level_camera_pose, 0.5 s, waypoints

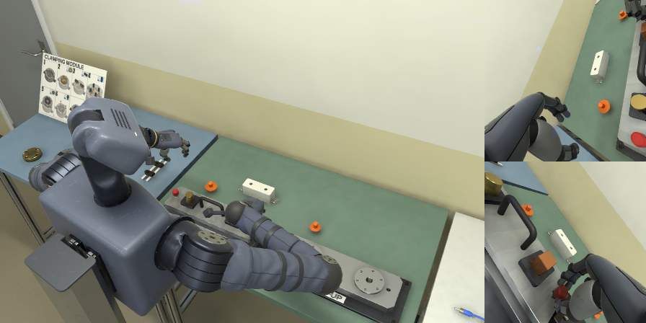R -40 1132 957, 15 99 8, 17 -10 98, 19, tips 15 27 125, 24 62 126, 6 61 126, -10 40 66, -22 39 59. L -302 1024 1190, -1 94 34, -93 11 -36, 45, tips 15 -17 124, 24 -77 125, 6 -77 126, -9 -40 66, -21 -39 60. Camera 2078, -4 67 74, 100 6 0
R490783489515599508517490598019t500500500i500500500m500500500r500500500l500500500 L425756547499594534407511464045t500500500i500500500m500500500r500500500l500500500

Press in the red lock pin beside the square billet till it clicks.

R490782489515599508517490598002t501515496i499495498m499493497r500500495l501501496 Lr500500499
